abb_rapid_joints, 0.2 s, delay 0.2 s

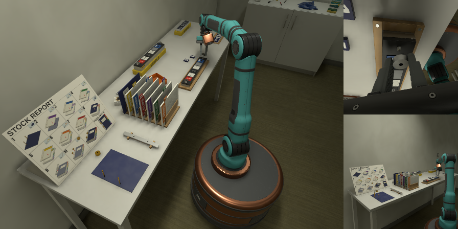R joints 58 11 92 6 98 -163, 414 -516 75, -10 36 -93, -97 -26 0, 25. Camera 184 938 873, 22 -68 -70, -95 -31 1
MoveAbsJ [57.8,10.9,92.1,6.3,97.9,-162.9], vmax, fine, tool0;
g_MoveTo 24.8;

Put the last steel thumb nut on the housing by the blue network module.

MoveAbsJ [57.9,11.4,92.3,6.2,97.2,-163.0], vmax, fine, tool0;
g_MoveTo 0.3;
